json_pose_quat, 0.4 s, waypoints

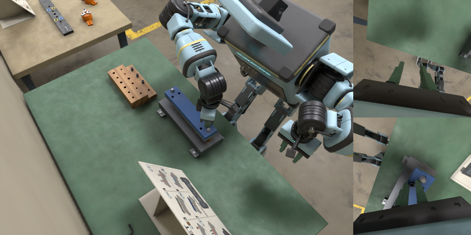R 459 46 129, -1 -1 -100, 81 59 -1, 18. L 371 333 173, 0 1 -100, 0 -100 -1, 42. Base. Camera 916 437 1028, -35 -44 -82, -76 65 -3
{"right": {"position": [0.459, 0.046, 0.129], "rotation": [0.001, -0.452, -0.892, 0.004], "gripper": 0.018}, "left": {"position": [0.371, 0.333, 0.173], "rotation": [0.005, -1.000, 0.002, -0.002], "gripper": 0.042}, "base": [0.000, 0.000, 0.000]}

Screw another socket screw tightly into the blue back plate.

{"right": {"position": [0.459, 0.037, 0.147], "rotation": [0.001, -0.437, -0.900, 0.002]}}
